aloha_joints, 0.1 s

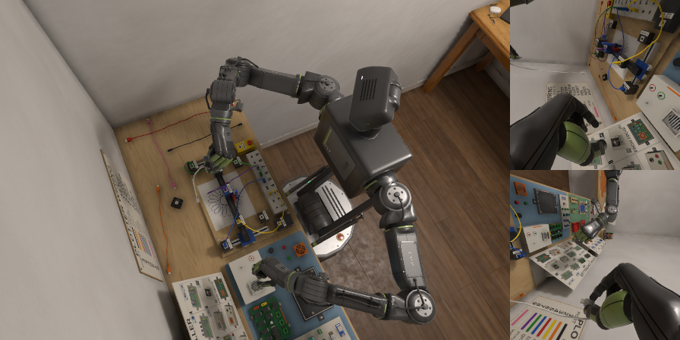R joints 93 39 -51 97 96 -71 -62, 530 -84 451, 75 20 -64, -25 97 0, 1, tips 17 36 125, 16 58 125, 7 45 65, -10 42 57, -22 41 52. L joints 85 72 -78 110 103 -45 -71, 518 249 244, 67 0 -74, 0 100 -1, 11, tips 15 -28 124, 15 -66 126, 6 -43 74, -10 -40 66, -21 -39 59. Torso joints 460. Base. Camera 608 332 1424, -19 -33 -92, -91 42 3
[1.485, 1.263, -1.363, 1.925, 1.806, -0.780, -1.244, 0.12, 0.015, -0.028, 0.124, 0.015, -0.066, 0.126, 0.006, -0.043, 0.074, -0.010, -0.040, 0.066, -0.021, -0.039, 0.059, 1.627, 0.681, -0.886, 1.686, 1.684, -1.239, -1.073, 0.01, 0.017, 0.036, 0.125, 0.016, 0.058, 0.125, 0.007, 0.045, 0.065, -0.010, 0.042, 0.057, -0.022, 0.041, 0.052, 0.460, 0.000, 0.000, 0.000]

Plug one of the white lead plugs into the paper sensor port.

[1.486, 1.265, -1.362, 1.928, 1.806, -0.780, -1.242, 0.12, 0.015, -0.029, 0.124, 0.015, -0.066, 0.126, 0.006, -0.044, 0.074, -0.010, -0.040, 0.066, -0.021, -0.040, 0.059, 1.627, 0.683, -0.886, 1.688, 1.684, -1.239, -1.072, 0.00, 0.017, 0.042, 0.123, 0.017, 0.051, 0.123, 0.007, 0.045, 0.064, -0.010, 0.043, 0.056, -0.021, 0.041, 0.052, 0.460, -0.002, 0.000, -0.003]
